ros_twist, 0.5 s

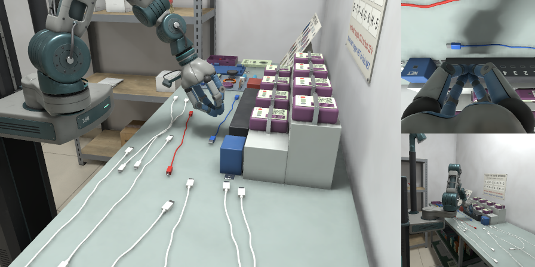R 515 140 891, 50 2 -87, 59 73 35, 2, tips 0 -11 158, 11 0 159, 0 10 159, -11 0 159. Base. Camera 743 -795 1276, -26 86 -44, 96 28 -1

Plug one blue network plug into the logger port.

twist: {linear: {x: 0.010, y: 0.001, z: -0.050}, angular: {x: 0.00, y: 0.00, z: 0.00}}
gripper: {position: 0.000}
thumb: {thumb_x: 0.000, thumb_y: 0.000, thumb_z: 0.000}
index: {index_x: 0.000, index_y: 0.000, index_z: 0.000}
middle: {middle_x: 0.000, middle_y: 0.000, middle_z: 0.000}
ring: {ring_x: 0.000, ring_y: 0.000, ring_z: 0.000}
cmd_vel: {linear: {x: 0.000, y: 0.000}, angular: {z: 0.000}}
